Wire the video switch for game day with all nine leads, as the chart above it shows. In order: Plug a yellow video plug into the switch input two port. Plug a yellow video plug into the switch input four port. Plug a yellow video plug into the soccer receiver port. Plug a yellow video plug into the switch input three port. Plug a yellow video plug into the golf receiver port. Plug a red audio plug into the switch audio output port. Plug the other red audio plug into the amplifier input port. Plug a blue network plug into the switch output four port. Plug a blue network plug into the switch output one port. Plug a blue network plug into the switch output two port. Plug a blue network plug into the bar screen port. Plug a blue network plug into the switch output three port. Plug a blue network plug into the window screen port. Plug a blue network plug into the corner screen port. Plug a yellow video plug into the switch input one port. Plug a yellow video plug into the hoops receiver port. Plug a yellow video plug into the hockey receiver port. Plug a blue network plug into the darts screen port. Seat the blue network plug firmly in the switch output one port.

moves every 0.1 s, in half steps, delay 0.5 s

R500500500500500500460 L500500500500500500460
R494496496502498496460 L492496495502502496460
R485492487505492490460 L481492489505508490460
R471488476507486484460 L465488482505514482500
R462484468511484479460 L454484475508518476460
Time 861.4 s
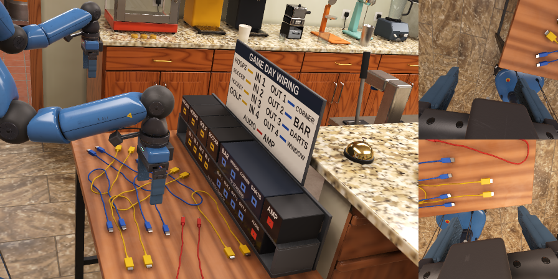C526 R483654488500600500541500409094e406616485 L402654681500600500540500409094e353611621

R456480465516480475471 L446480470510518475460
R454480463516478475500 L444480470508520472473
R458482463516480475500 L446482470506522470500
R460482463518480477500 L450482473506520472500
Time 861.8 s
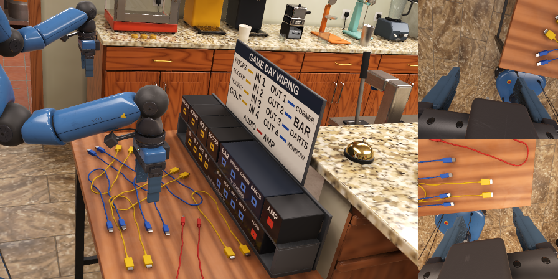C526 R480652485507600503546500411063e400619483 L399653679508600503535500406076e347616616

R460482465518480477500 L450482473504520472500
R458482465519478479500 L448482471502522470500
R458482465519480479500 L448482471502520472500
R460482465519482481500 L450482473502518474500
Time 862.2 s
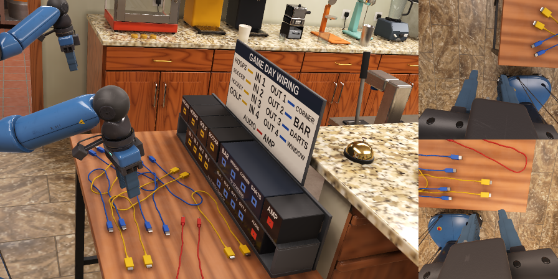C526 R471648477524595518559500419034e384624480 L386648672530595506520500402035e333623605

R466486472517484485500 L459486477499516478500
R477490481513488489500 L471490484499512484500
R489496489506492494500 L485494491499508492500
hold
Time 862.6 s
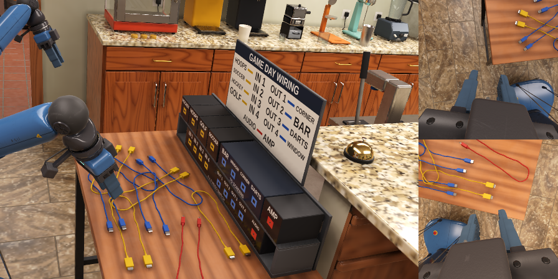C526 R461644469536586536571500430034e374626479 L375644666551586502504500400035e324626595

R500500500 L502500500500500500500
hold
hold
L498500500 B502500500
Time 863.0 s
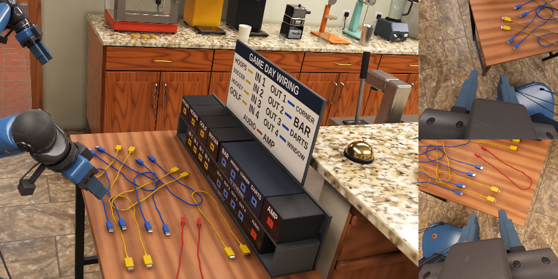C526 R456641464539579548578499437034e372626478 L368641662561579497495500400035e322626591

B507501499
B513502498
B520504497
B526505496
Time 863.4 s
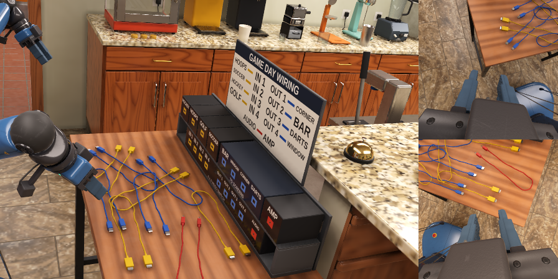C526 R456641464539579548578500437034e372626478 L368641662561579497495500400035e322626591

B530505495
B533505495
B536506495
B537506495
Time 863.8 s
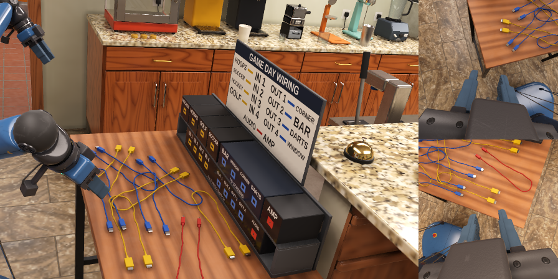C526 R459641466540579548577499437034e376626481 L372641664562579497494501400035e327626594

B536506494
B535506494
B533505495
B529504496
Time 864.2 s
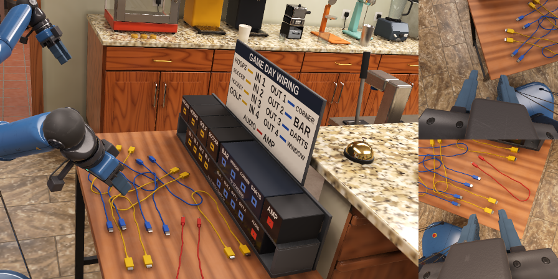C526 R473641473540579547576500435034e388626488 L390641673561579496492500400035e340626602

B524504497
B519504497
B513502498
B506501499
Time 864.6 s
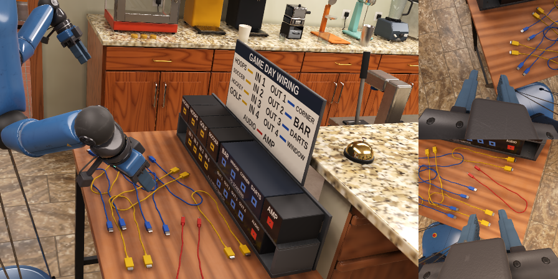C526 R486642480541579546575500434034e401626496 L406642681561579494491500400035e355626611

hold
hold
hold
hold
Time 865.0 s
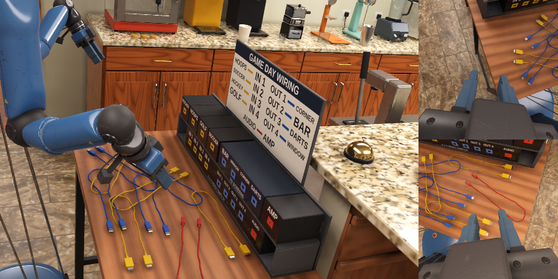C526 R492642483541579546575500434034e408626500 L413642685561579494490500400035e363626615

hold
hold
R500504500 L500504500
R498516500e500516500 L498516500e500516500
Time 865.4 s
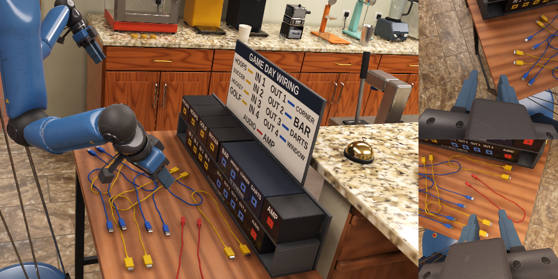C526 R491641482541579546575500434034e408626500 L412641684561579494490500400035e363626615

R498530500e500534500 L498530500e500534502
R500542500e500542500 L500542500e500542500
R502550500e498540502 L502550500e500542496
R500548500e498540502 L502548500e500540496
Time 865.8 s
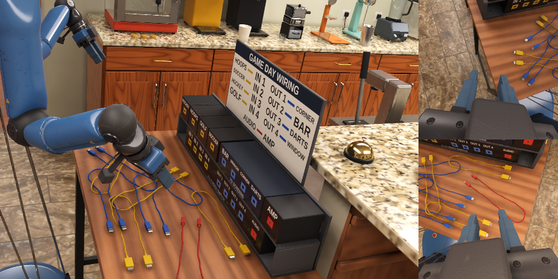C526 R491642482541579546575500434034e408626500 L413642684561579494490500400035e364626615

R500542500e498540500 L500542500e500540498
R500538500e500540500 L498538500e500540500
R498538500e500540500 L498538500e500540500
R498536500e500540500 L500536500e500540500
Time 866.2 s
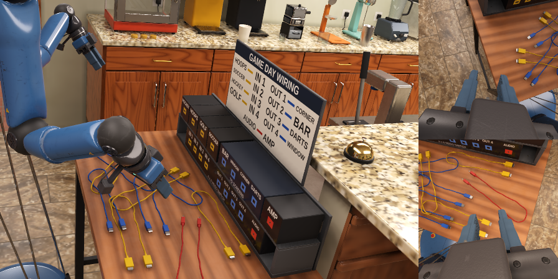C526 R491651482541579546575499434034e408634500 L413651684561579494490500400035e363634615

R500538500e500540500 L500538500e500540500
R502536500e502540498 L500536500e500540502
R500526500e504540496 L500526500e502540506
R500512500e504524496 L500510500e500524504
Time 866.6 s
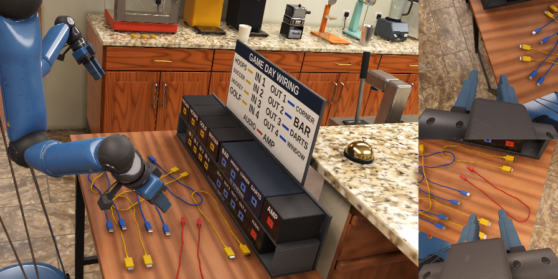C526 R491660482541579546575500434034e408643501 L413660684561579494490500400035e363643615

hold
hold
hold
hold
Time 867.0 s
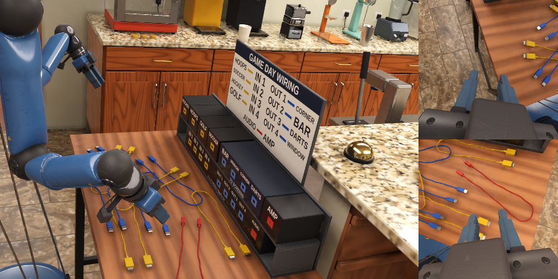C526 R491668482541579546575500434034e408652500 L413668684561579494490500400035e364652615

R500500500 L500502500 E501500
E516499
E542498
E566497
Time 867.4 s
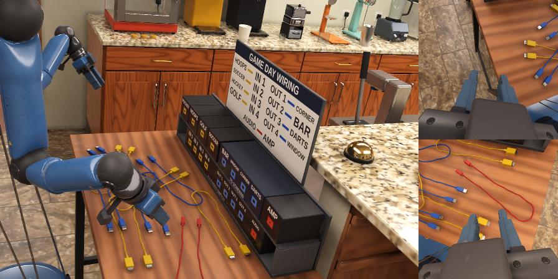C526 R491668482541579546575500434034e408653500 L413668684561579494490500400035e364653616

E574497
E560497
hold
hold
hold
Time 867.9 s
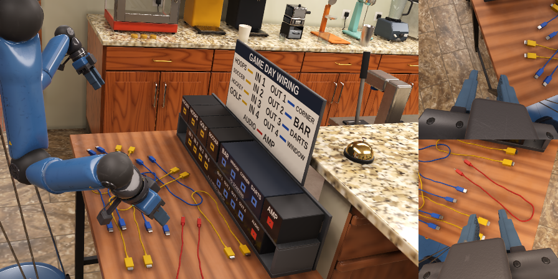C526 R491668482541579546575500434034e408653500 L413668684561579494490500400035e364653616

hold
hold
hold
hold
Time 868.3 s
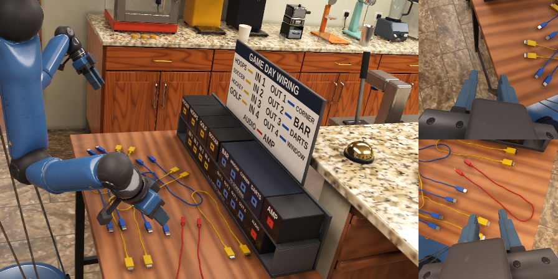C526 R491668482541579546575500434034e408653500 L413668684561579494490500400035e364653615

L517504485499494502500
L538510468501488503500
L558516450500484504500
L569520437500478506500
L575522433500476506500
L577522433500476504500
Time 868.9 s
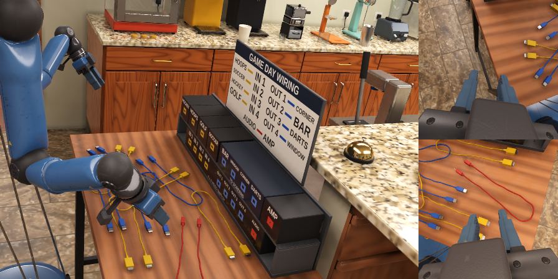C526 R491668482541579546575500434034e408653500 L413668684561579495491500400035e364653614

L577522433500476504500
L577522433498476506500
L577522433498476506500
L580522432499476504500
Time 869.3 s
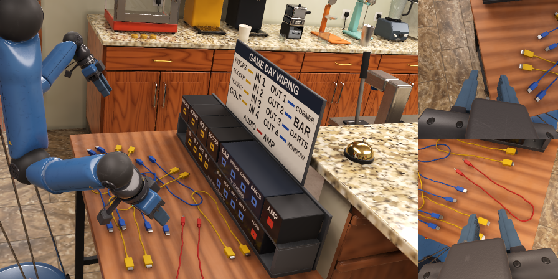C526 R491668482541579546575500433034e408653500 L427672672558582503505500400035e360653602

L580522432499476504500
L578522432496476505500
L578522432496476505500
L578522432496476505500
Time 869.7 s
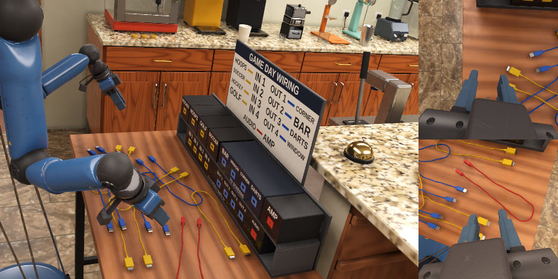C526 R491668482541579546575500434034e408653500 L446678656551585514526501403035e355653601

L578520432496476505500
L578520432496476505500
L578522432496476505500
L578522432496476505500
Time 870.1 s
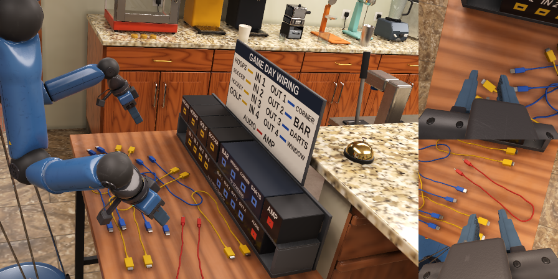C526 R491668482541579546575500433034e408653500 L463683640545587522543500410035e363653607

L577522433494478504500
L575520433494478504500
L573520434494476504500
L568520441495478502500
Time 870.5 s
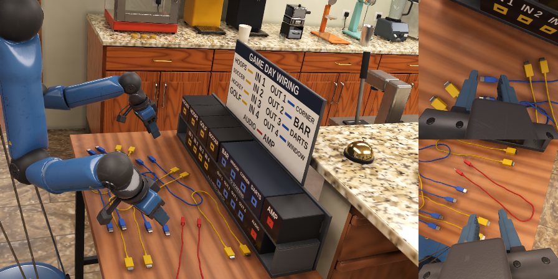C526 R491668482541579546575500433034e408653500 L481688625536589527559500420035e381651607

L548524459497486501500
L526526476497492501500
L508518490
hold
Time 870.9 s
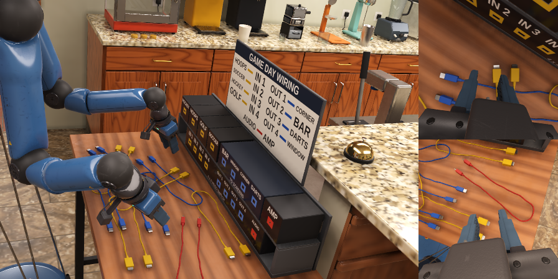C526 R491668482541579546575500433034e408653500 L496693612529591530571500430035e402644602

hold
hold
L503518503
L504536506
